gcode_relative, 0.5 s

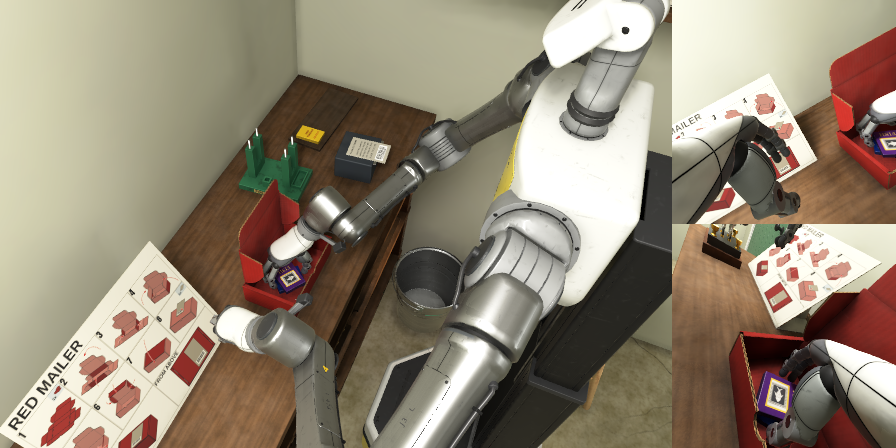R 532 60 850, 0 0 -100, 70 71 0, 67, tips 12 9 134, 26 92 135, 7 93 135, -11 44 71. L 503 298 993, 8 -18 -98, -100 3 -9, 51, tips 13 -17 134, 25 -85 136, 7 -84 135, -11 -43 72. Base. Camera 152 711 2014, 23 -57 -79, -92 -40 2

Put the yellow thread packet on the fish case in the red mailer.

T1 G91 G1 X-57.6 Y-34.8 Z73.8 A0.0 B0.2 C-0.4 S90.8
T1 M100 (thumb) -2.7 -11.6 0.0
T1 M100 (index) -0.7 12.5 0.1
T1 M100 (middle) 0.0 12.0 0.1
T2 G91 G1 X0.0 Y0.0 Z0.0 A0.0 B0.0 C0.0 S51.1
